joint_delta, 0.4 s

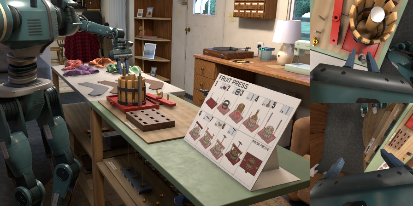R joints -23 135 52 99 -46 99 -138, 381 -250 520, 0 0 -100, 0 100 0, 110. L joints 103 124 -118 130 -99 64 -24, 253 433 171, 30 -17 -94, -51 -86 0, 31. Torso joints 484. Base. Camera 1194 -1125 519, -42 86 -28, 90 44 1

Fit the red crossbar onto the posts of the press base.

R499499500501499499500500 L509504614525568603516521 B500500500
